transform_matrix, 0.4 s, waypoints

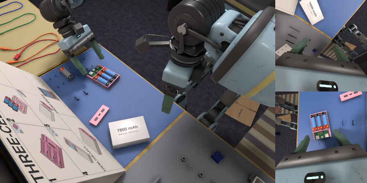R 540 -191 46, -22 53 -82, 93 38 0, 82. L 472 134 188, 0 0 -100, -87 -50 0, 89. Camera 731 326 595, -37 -48 -80, -82 57 4
right matrix: -0.308 0.926 -0.219 0.540 0.759 0.378 0.531 -0.191 0.574 -0.002 -0.819 0.046; gripper: 0.082
left matrix: 0.500 -0.866 -0.002 0.472 -0.866 -0.500 -0.002 0.134 0.000 0.003 -1.000 0.188; gripper: 0.089

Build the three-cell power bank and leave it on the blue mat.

right matrix: -0.307 0.926 -0.219 0.540 0.758 0.377 0.532 -0.191 0.575 -0.003 -0.818 0.046
left matrix: -0.064 -0.998 0.003 0.497 -0.998 0.064 -0.002 0.123 0.001 -0.003 -1.000 0.165
